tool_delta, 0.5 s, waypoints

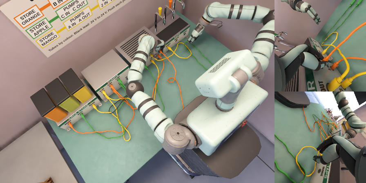R 253 955 735, -8 99 8, -78 -1 -63, 19, tips 13 23 104, 18 55 105, 3 56 105. L 41 986 700, -5 100 9, -78 2 -62, 7, tips 20 -29 104, 18 -49 105, 1 -49 104. Base. Camera 1104, -10 92 39, 99 10 0

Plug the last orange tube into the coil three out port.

R498500501500500500501t500500500i500500500m500500500 L498501503500500499501t500501500i500499500m500499500 B500500500
